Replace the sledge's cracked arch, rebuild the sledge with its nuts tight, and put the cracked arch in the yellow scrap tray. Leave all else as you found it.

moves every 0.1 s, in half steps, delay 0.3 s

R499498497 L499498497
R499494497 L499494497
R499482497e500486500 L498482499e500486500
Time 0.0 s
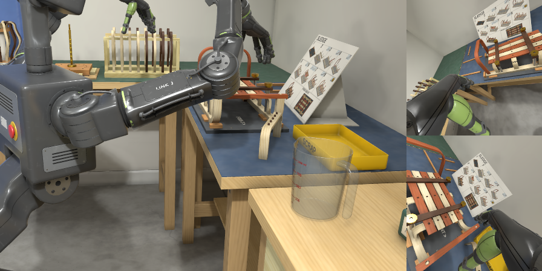C520 R537555571499600500577501563096t515488623i521606624m504606625r487607622l472604602e513551493 L446541635500600499423500436096t515512623i521394624m504394625r487393622l472396602e365535630

R498468499e500470500 L498468499e499470502
R498456499e500458500 L498456496e500458500
R498448499e498454503 L498448496e504454498
R499446497e497452505 L499444497e505454496
R498454496e500458500 L499454497e503458499
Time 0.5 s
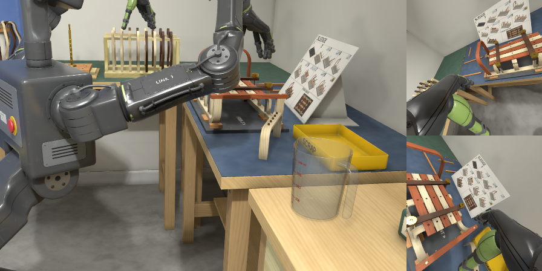C520 R537549571499600500578501563096t515488623i521606624m504606625r487607622l472604602e513545493 L446535635500600499423500436096t515512623i521394624m504394625r487393622l472396602e365529629

R499460497e501460498 L499460497e500460500
R499460497e500460500 L498460499e500460500
R499460497e500462500 L498460499e500462500
R498460499e502462501 L499460497e502462501
R498456499e501458503 L499456497e502458501
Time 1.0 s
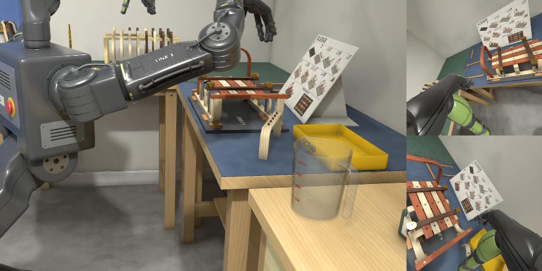C520 R537536571499600500578501563096t515488623i521606624m504606625r487607622l472604602e512533494 L446522635500600499423500436096t515512623i521394624m504394625r487393622l472396602e366517629

R499456497e500458500 L499456497e500458500
R499462497e501464498 L498462499e499462502
R498476496e505474496 L499474497e497470505
hold
hold
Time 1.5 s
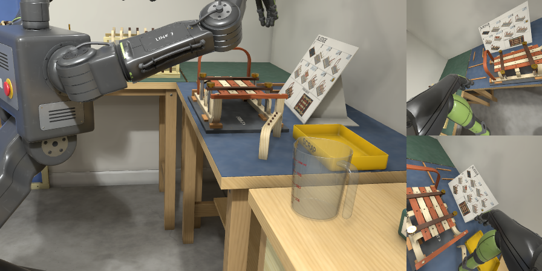C520 R537525571499600500577501563096t515488623i521606624m504606625r487607622l472604602e512522494 L446511635500600499423500436096t515512623i521394624m504394625r487393622l472396602e366506629

R499498497 L497500498
hold
hold
hold
Lr500504501
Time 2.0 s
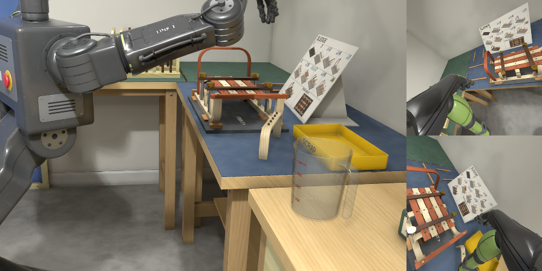C520 R537524571499600500577501563096t515488623i521606624m504606625r487607622l472604602e513520493 L446510635500600499423500436096t515512623i521394624m504394625r487393622l472396602e365505630

Li501500500m501500500r500524499l501512505
Li502500500m502500500r501557481l504543504
Li502500500r502558455l507562480
Lr503535451l505547455
Lr501509467l502519458
Ll500501480
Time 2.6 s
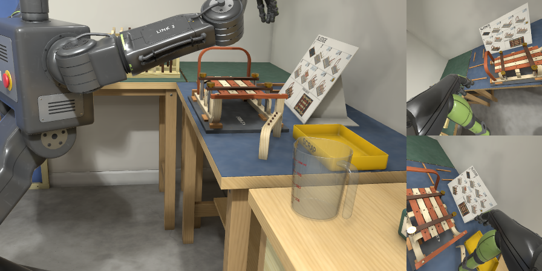C520 R537524571499600500577501563096t515488623i521606624m504606625r487607622l472604602e513520493 L446510635500600499423500436096t515512623i523395624m505394625r488440611l475428608e365505630

Lr500500495l500499494
Ll500499497
Rr500497501 Ll501500498
Ri501500500m501500500r500476499l501488505 Ll501500499
Ri502500500m502500500r501442481l505457504
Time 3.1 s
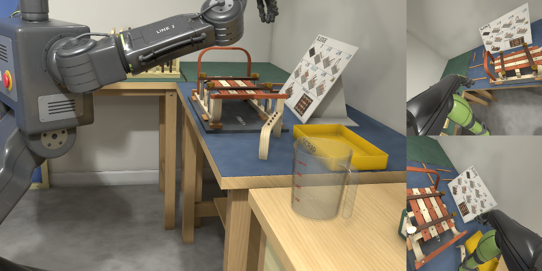C520 R537524571499600500577501563096t515488623i521606624m504606625r487607622l472604602e513520493 L446510635500600499423500436096t515512623i523394624m506394625r490460566l478461561e365505630

Ri502500500r502442455l507438480
Rr503465451l505453456
Rl502481459
Rl500499478
Rl501500495
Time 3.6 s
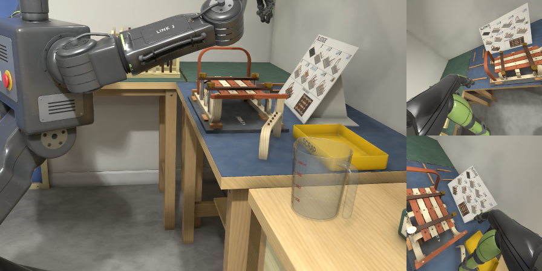C520 R537524571499600500577501563096t515488623i523605624m506606625r490540580l478540583e513520493 L446510635500600499423500436096t515512623i523394624m506394625r490460566l479461560e365505630

Rt500508501i500489501m500492500r500501496l501501497 L503500495500506500500t500492501i500511501m500508500
Rt500512501i500485501m500488500 L517512490500524500500t500488501i500515501m500512500
R498498499t500514501i500487500m500488500 L533526484500542500500t500486501i501513500m500512500
Rt500512500i501489500m500488500l500500499 L544538479500556500500t500488500i501511500m500512500
Rt500512500i501488500m500488500 L550542476501566498500t500488500i500512500m500512500
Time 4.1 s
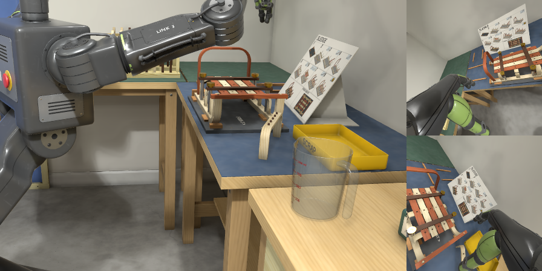C520 R537524571499600500577501563092t515493624i523598626m506601625r490540568l479539561e513520493 L447511634500600499421500439092t515507624i523402626m506399625r490460566l479461560e365505630

Rt500513500i500488500m500488500 L551542475501568498500t500487500i500512500m500512500
Rt500512500i500490500m501488500 L553542473500568500500t500488500i500510500m500512500e541528511
Rt500509500i500495500m501493500 L554542474500568500500t500491500i500505500m500506500e549526507
Rt500502500i500497500m500495500 L553542476499568497500t500498500i500503500m500505500e557528505
Rt500502500m500497500 L553544473499570497500t500498500m500503500
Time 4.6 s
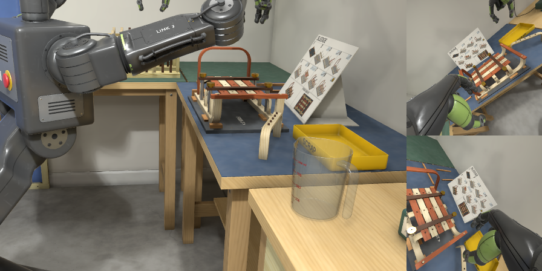C520 R537524571499600500577501563048t515515624i524576625m506579625r490540566l479539560e513520493 L461523628499600500400499498048t515485624i524424625m506421625r490460566l479461560e374514635

Rt500507499i499495499m500495499r500500499l500500499 L551544475501570498500t500493499i499505499m500505499r500499499l500500499
Rt500501500i500499500m500499500l500499500 L551544475501570498500t500499500i500501500m501501500r500499500
Rt500499500i500501500l500500501 L551542475500568500500t500501500i500499500
Rt500498500 L551542475500566500500t500502500
L547538477501562498500
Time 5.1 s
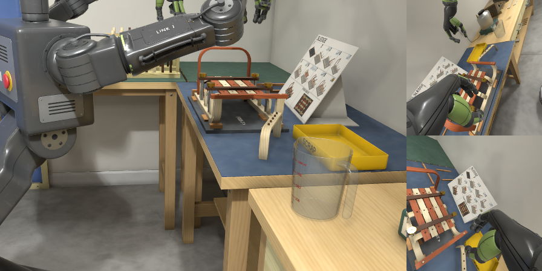C520 R537524571499600500577501563034t515522624i523571625m506572625r490540566l479539559e513520493 L476535621500600500420500560035t515478624i523429625m506427625r490460565l479461559e393522634

Rr500500501 L535532481501550498500e577504458
Rl500500499 L522520486501534498500
L509508494503516499500
hold
hold
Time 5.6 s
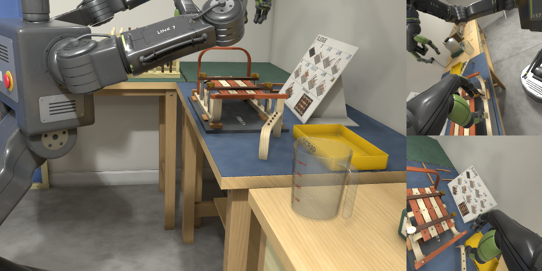C520 R538524571499600500578501563038t515521624i524573625m506574625r490540566l479539560e513520493 L487545616500600499457501590038t515479624i524427625m507426625r490459566l479461559e412525626

hold
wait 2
R497496498 L497496498
L494496498
hold
hold
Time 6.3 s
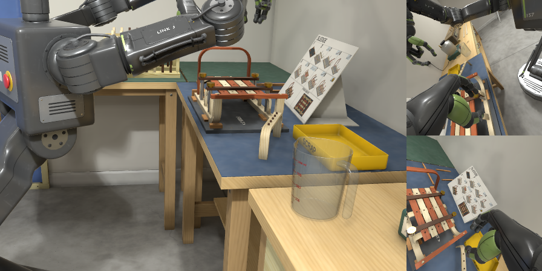C520 R537524571499600500578501563038t515521624i524573625m506574625r490540566l478539559e513520493 L488545616500600500460500592038t515479624i524427625m507426625r490459566l479461559e415525623

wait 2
R496500499
R493500500502500501500
R489502502504498505500
R485504504504496508500e502502497
R481508506505496511500e502502494
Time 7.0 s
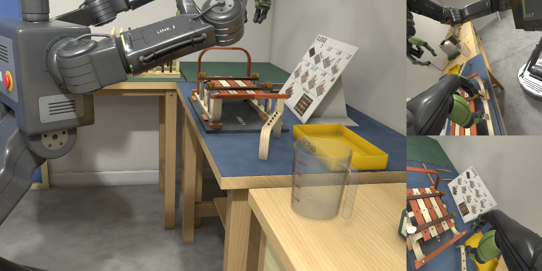C520 R537524571499600500578501563038t515521624i524573625m506574625r490540566l478539559e513520493 L488545616500600500460500592038t515479624i524427625m507426625r490459566l479461559e415525624

R478510507507496515500e503506492 L498498499
R473510508508496517500e503508495
R468510507508496520500e503506495
R464512510510496524500e504508491
R457514509511496527500e505512489
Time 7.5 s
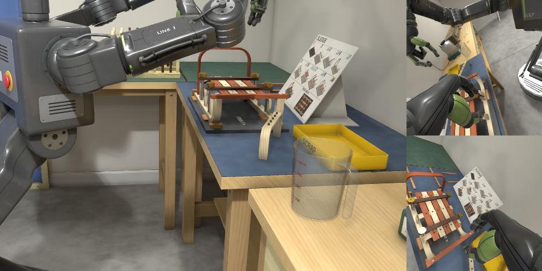C520 R532527573489599505575505566038t515521624i524573625m506574625r490540566l478539559e514522491 L488545616500600500460500592038t515479624i524427625m507426625r490459566l479461559e415525624

R453512509511496530500e506514487
R449510507511496534500e506514485
R443506505511496537500e506512485
R440504503511496541500e506514485
R435500499510496546500e505514482
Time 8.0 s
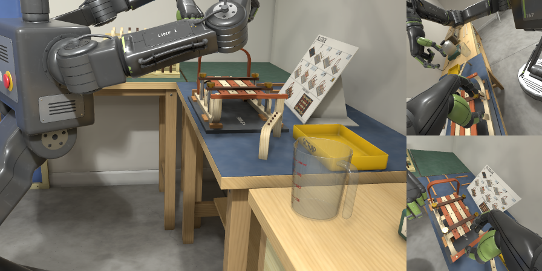C520 R521530576464592513570517570038t515521624i524573625m506574625r490540566l478539559e515524488 L488545616500600500460500592038t515479624i524427625m507426625r490459566l479461559e415525624

R435496496508498549500e505512482
R432490492504500554500e505516482
R432484490504500558500e506520477
R434480486501500562500e506520477
R438470481497502564500e504516476
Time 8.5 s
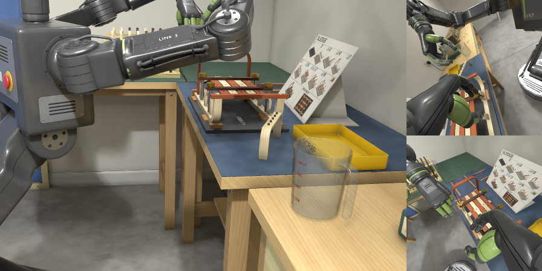C520 R503530576430568519557538573038t515521624i524573625m506574625r490540566l478539559e517528482 L488545616500600500460500592038t515479624i524427625m507426625r490459566l479461559e415525624

R441464479494502569500e504520473
R448458477490502571500e503518475
R457452475487502576500e502518472
R467448475483502578500e502522472
R476446474479500580500e501520474
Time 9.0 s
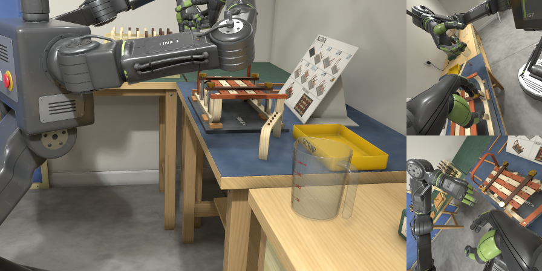C520 R485520572404516521526565571038t515521624i524573625m506574625r490540566l478539559e518533474 L488545616500600500460500592038t515479624i524427625m507426625r490459566l479461559e415525624

R487444477475500582500e499516473
R500446478471498584500e499518470
R514448480467496587500e499522470
R526454484464496587500e497522469
R537462489463494589500e495518468
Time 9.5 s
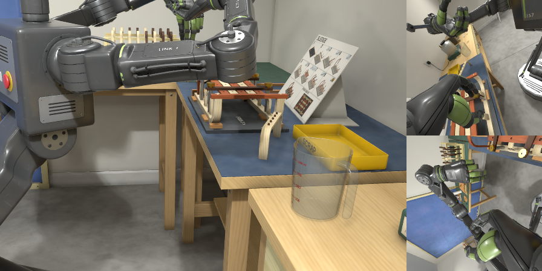C520 R479504566418450527471577556038t515521624i524573625m506574625r490540566l478539559e518537466 L488545616500600500460500592038t515479624i524427625m507426625r490459566l479461559e415525623

R543468501458492593500e495512472
R542472527446494596500e496498485
R530478552435494591500
R515486566431494586500
R505498567433496583500
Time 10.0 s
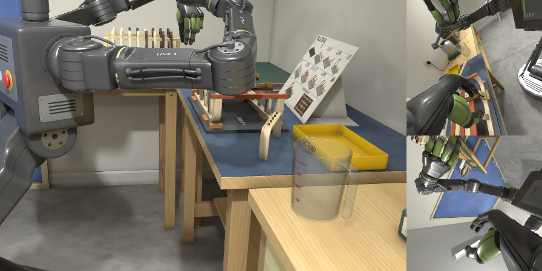C520 R490493564471417547418547532038t515521624i524573625m506574625r490540566l478539559e517541459 L488545616500600500460500592038t515479624i524427625m507426625r490459566l479461559e415525624

R500514560434496586500
R495528550434498586500
R489538541437500585500
R482546529439506585500
R478554519441510583500e497472515
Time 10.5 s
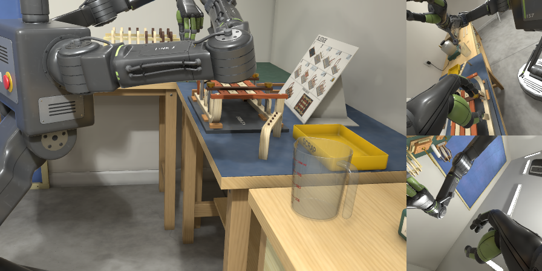C520 R498494583526469591405476519038t515521624i524573625m506574625r490540566l478539559e516532462 L488545616500600500460500592038t515479624i524427625m507426625r490459566l479461559e416525623

R476562510442514581500e492458512
R474562499445520576500e492460509
R472566488447524573500e490466510
R471564478450530570500e490466508
R473562469451534564500e490470510
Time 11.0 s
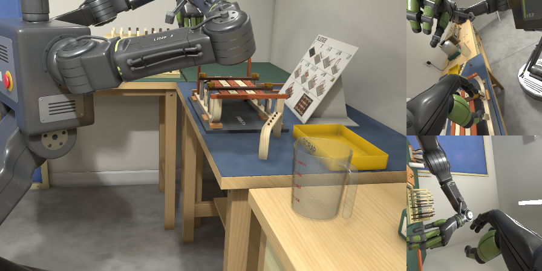C520 R494510589530538587441435548038t515521624i524573625m506574625r490540566l478539559e515525465 L488545616500600500460500592038t515479624i524427625m507426625r490459566l479461559e415525623

R474560463453540558500e489466509
R478558458455542552500
R481552450458546547500
R484546445461548539500
R485542444464550531500
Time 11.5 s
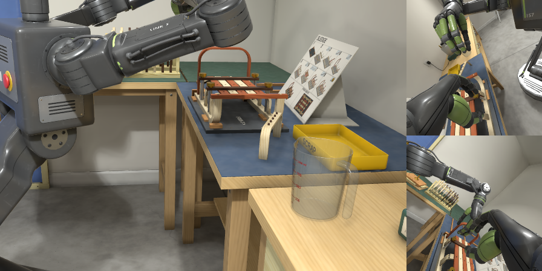C520 R486532580507588547509452587038t515521624i524573625m506574625r490540566l478539559e512515467 L488545616500600500460500592038t515479624i524427625m507426625r490459566l479461559e415525623

R488538443466550525500
R492532441469548520500
R495524441474546514500
R498518443477546509500
R501512450481544504500
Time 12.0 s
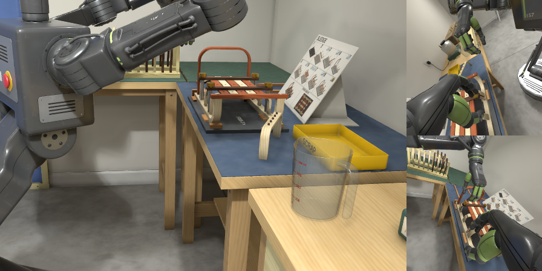C520 R482545564490598516559492581038t515521624i524573625m506574625r490540566l478539559e509508468 L488545616500600500460500592038t515479624i524427625m507426625r490459566l479461559e415525623

R502504455484540499500
R504496462488536497500
R505492467492532494500
R506490473494528491500e492486509
R506490477495524489500e494490513
